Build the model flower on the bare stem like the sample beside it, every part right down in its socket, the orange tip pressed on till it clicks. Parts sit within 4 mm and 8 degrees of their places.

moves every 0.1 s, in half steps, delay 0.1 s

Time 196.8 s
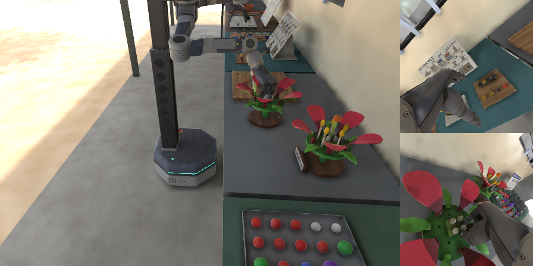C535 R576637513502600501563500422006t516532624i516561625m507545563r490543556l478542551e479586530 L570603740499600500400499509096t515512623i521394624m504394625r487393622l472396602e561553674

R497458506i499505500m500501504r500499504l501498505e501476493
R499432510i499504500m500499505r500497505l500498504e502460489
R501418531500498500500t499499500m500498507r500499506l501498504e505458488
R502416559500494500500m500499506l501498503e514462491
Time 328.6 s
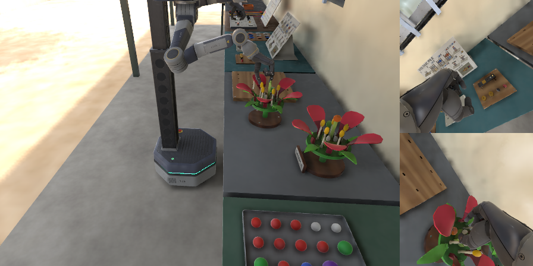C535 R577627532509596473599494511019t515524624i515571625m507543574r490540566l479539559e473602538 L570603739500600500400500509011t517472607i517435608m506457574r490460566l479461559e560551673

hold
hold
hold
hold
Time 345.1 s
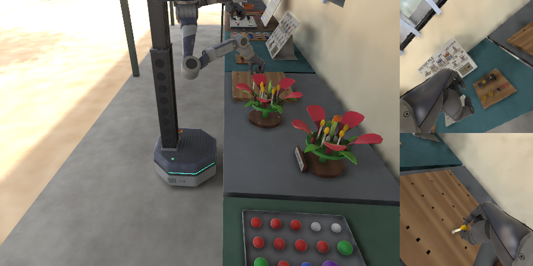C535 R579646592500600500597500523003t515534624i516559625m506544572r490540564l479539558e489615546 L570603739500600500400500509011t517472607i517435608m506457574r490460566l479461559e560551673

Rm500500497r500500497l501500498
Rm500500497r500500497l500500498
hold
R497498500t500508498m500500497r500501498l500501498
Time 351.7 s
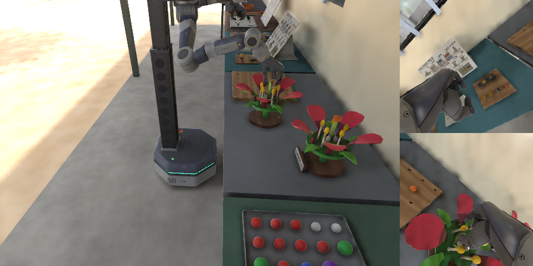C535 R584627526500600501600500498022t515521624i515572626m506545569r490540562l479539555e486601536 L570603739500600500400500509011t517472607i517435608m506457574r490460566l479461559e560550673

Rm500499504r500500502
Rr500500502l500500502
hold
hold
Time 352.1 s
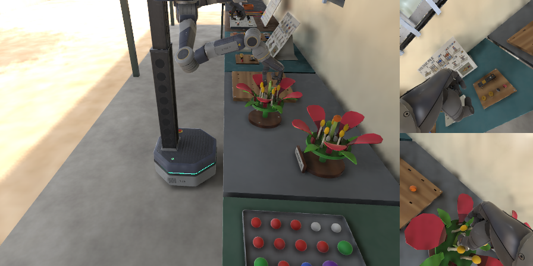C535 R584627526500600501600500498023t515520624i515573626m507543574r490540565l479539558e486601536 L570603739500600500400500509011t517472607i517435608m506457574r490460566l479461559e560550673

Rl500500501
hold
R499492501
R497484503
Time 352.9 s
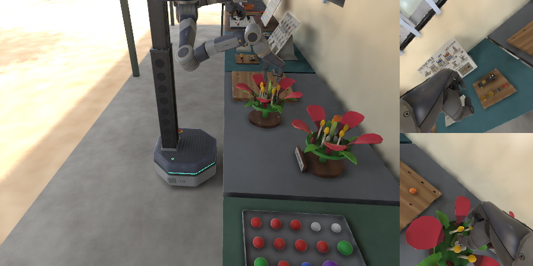C535 R584620526500600501600500498023t515520624i515573626m507543574r490540566l478539559e487597534 L570603739500600500400500509011t517472607i517435608m506457574r490460566l479461559e560551673

R517488540515518498500e517504502
R525496561525526496500e520516508
R531500578532532495500e522524515
R533502585534536493500e521530519
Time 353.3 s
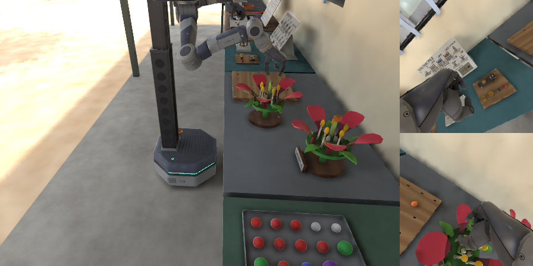C535 R589617537503599516599500483023t515520624i515573626m507543574r490540566l478539559e491600536 L570603739500600500400500509011t517472607i517435608m506457574r490460566l479461559e560551673

R533512585532538489500
R531530587531538488500
R531552587532538486500
R531574587532538483500
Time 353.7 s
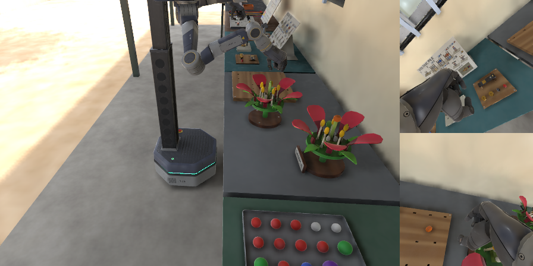C535 R596621554515593534591500459023t515520624i515573626m507543574r490540566l478539559e493608541 L570603739500600500400500509011t517472607i517435608m506457574r490460566l479461559e560551673

R530586588529536481500e485590593
R529590587528536479500e480584607
R525592575522532479500e477572610
R518592557515524484500
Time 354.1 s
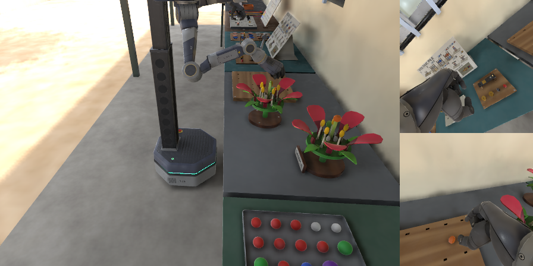C535 R605641575541578547575501433023t515520624i515573626m507543574r490540566l478539559e488631567 L570603739500600500400500509011t517472607i517435608m506457574r490460566l479461559e560551673

R508586535508516491500
R502576515504508496500
R500556503
R499532499
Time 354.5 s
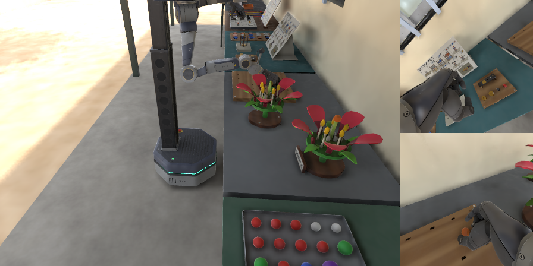C535 R607657582551572547568500426023t515520624i515573626m507543574r490540566l478539559e485636579 L570603740500600500400500509011t517472607i517435608m506457574r490460566l479461559e560551673

R497514497
hold
R497498500
hold
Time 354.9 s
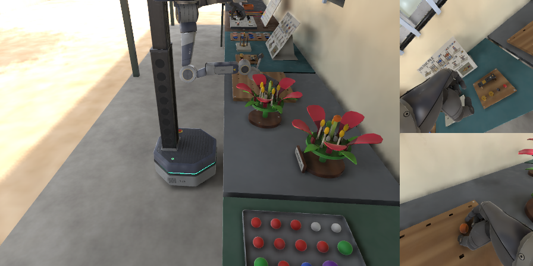C535 R607661581551572547568500426023t515520624i515573626m507543574r490540566l478539559e485636580 L570603740500600500400500509011t517472607i517435608m506457574r490460566l479461559e560551673

hold
hold
hold
R499498499
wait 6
R496500502t500505500i500492499
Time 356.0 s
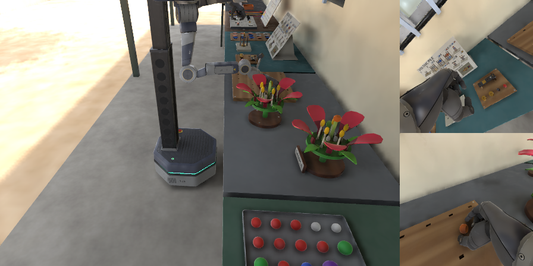C535 R607661581551572547568500426023t515520624i515573626m507543574r490540566l478539559e485636580 L570603740500600500400500509011t517472607i517435608m506457574r490460566l479461559e560551673

R494502503
Rt500505500i500493500
Rt500504500i500495500
Rt500504500i500495500
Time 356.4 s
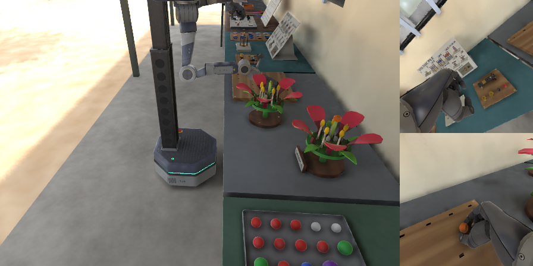C535 R607662582551572547568500426014t515525624i515566626m507543574r490540566l478539559e484636581 L570603740500600500400500509011t517472607i517435608m506457574r490460566l479461559e560551673

Rt500505500i501494500
Rt500502499i500497499
Rt501506498i501494498m500500499r500500498l501501499
Rt501507498i501493498m500500497r500500497l501501497
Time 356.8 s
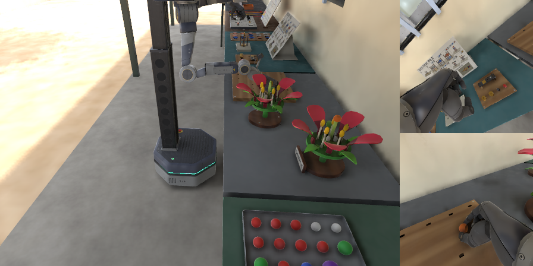C535 R607662581551572547568500426012t515527625i515563626m507543574r490540566l478539559e484636581 L570603740500600500400500509011t517472607i517435608m506457574r490460566l479461559e560551673

Rt501508498i501493498
Rm500500497r500500497l500500497
Rm500500497r500500497
Rm500500497l500500498
Rm500500497r500501497l501501498
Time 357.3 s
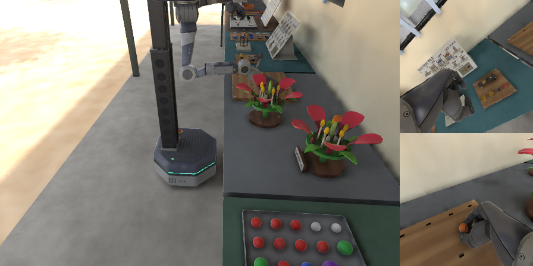C535 R607662582551572547568500426011t515527624i515562625m507543569r490540561l479539555e484636581 L570603740500600500400500509011t517472607i517435608m506457574r490460566l479461559e560551673

hold
Rm500500497r500501498l500501498
R497496500
R497494500
R497488500m500501499r500501499
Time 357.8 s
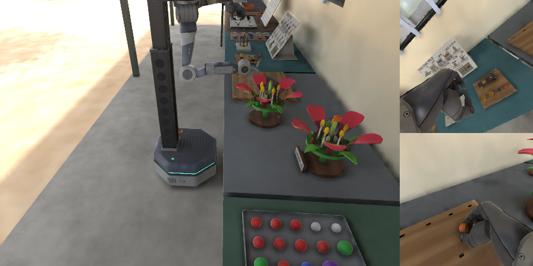C535 R607661582551572547568500426011t515527624i515562625m507543565r490541558l478541552e484636581 L570603740500600500400500509011t517472607i517435608m506457574r490460566l479461559e560551673

R499484501
R499480501
R497480500e504494484
R497486500e502494486
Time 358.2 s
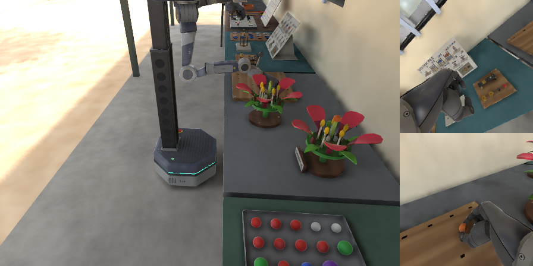C535 R607659582551572547568500426011t515527624i515562625m507544564r490542557l478541552e485636580 L570603740500600500400500509011t517472607i517435608m506457574r490460566l479461559e560551673

R497492500e504498493
Re503500497
hold
hold
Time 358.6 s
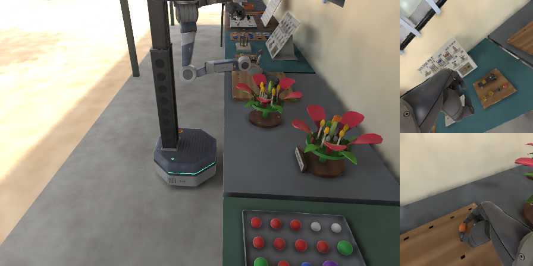C535 R607657582551572547568500426011t515527624i515562625m507544564r490542557l478541552e485636579 L570603740500600500400500509011t517472607i517435608m506457574r490460566l479461559e560551673

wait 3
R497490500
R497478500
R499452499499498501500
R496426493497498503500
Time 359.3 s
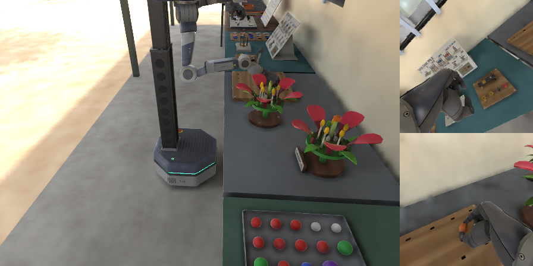C535 R607651581550573547568500427011t515527624i515562625m507544564r490542557l478541552e486635577 L570603740500600500400500509011t517472607i517435608m506457574r490460566l479461559e560551673

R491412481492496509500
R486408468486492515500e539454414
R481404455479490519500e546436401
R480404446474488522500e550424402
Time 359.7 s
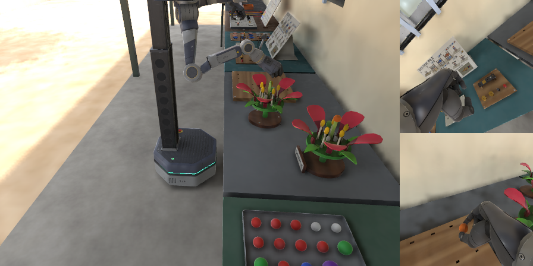C535 R604635576543580543571500429011t515527624i515562625m507544564r490542557l478541552e491630566 L570603740500600500400500509011t517472607i517435608m506457574r490460566l479461559e560551673

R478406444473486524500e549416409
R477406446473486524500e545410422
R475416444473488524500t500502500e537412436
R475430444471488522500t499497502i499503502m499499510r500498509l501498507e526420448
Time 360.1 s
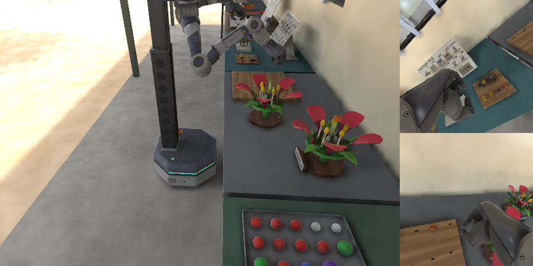C535 R599615563524593528577499437001t516534622i516556624m507544564r490542557l478541552e501612546 L570603739500600500400500509011t517472607i517435608m506457574r490460566l479461559e560550673

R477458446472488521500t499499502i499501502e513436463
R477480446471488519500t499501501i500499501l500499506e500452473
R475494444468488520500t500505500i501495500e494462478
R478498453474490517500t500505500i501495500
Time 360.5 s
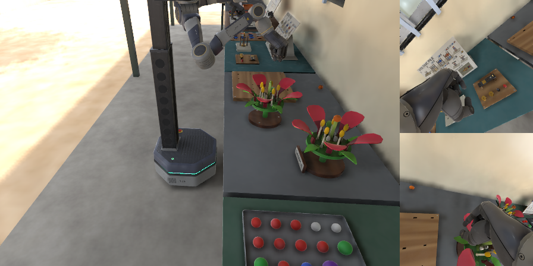C535 R594607550507599508583498444002t515534624i516557625m506543574r490540566l479539559e504598537 L570603739500600500400500509011t517472607i517435608m506457574r490460566l479461559e560550673

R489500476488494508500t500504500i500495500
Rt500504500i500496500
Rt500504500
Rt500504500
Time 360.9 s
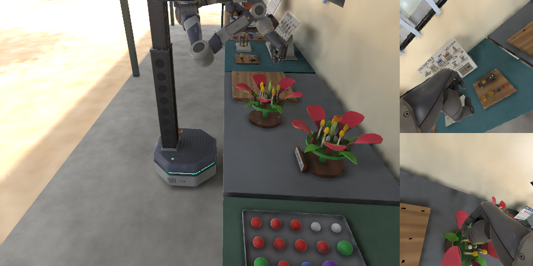C535 R592608544502600499585498448000t515539625i517552626m506543574r490540566l478539560e503594535 L570603739500600500400500509011t517472607i517435608m506457574r490460566l479461559e560551673

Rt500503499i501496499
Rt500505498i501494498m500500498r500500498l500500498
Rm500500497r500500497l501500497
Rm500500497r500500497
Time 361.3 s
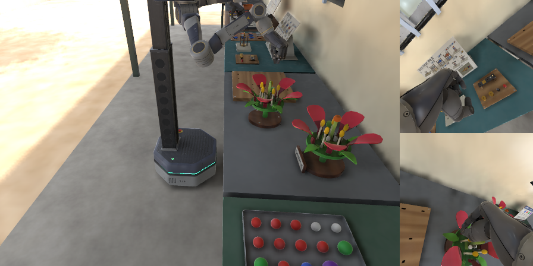C535 R592608544502600499585498448000t515540624i517551625m506543573r490540565l479539558e503594535 L570603739500600500400500509011t517472607i517435608m506457574r490460566l479461559e560551673

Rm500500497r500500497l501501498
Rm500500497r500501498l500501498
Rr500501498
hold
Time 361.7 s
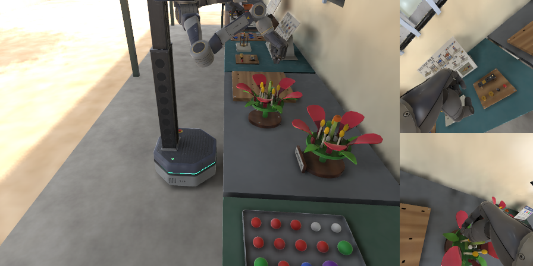C535 R592608544502600499585498448000t515540624i517551625m506544569r490541562l479540556e503594535 L570603739500600500400500509011t517472607i517435608m506457574r490460566l479461559e560551673

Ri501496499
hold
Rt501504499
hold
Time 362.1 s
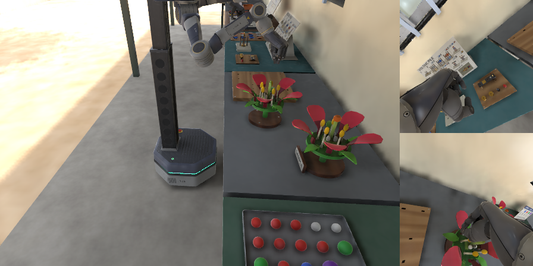C535 R592608544502600499585498448000t515540624i517551626m506543569r490541561l479540555e503594535 L570603739500600500400500509011t517472607i517435608m506457574r490460566l479461559e560551673

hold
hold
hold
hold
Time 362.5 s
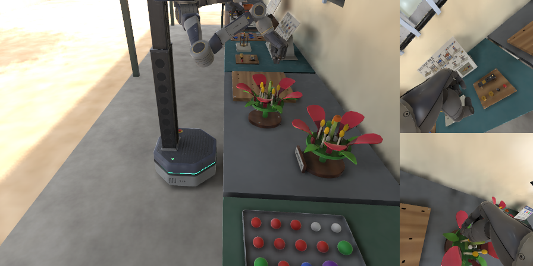C535 R592608544502600499585498448000t515539624i517551625m506543569r490541561l479540555e503594535 L570603739500600500400500509011t517472607i517435608m506457574r490460566l479461559e560551673

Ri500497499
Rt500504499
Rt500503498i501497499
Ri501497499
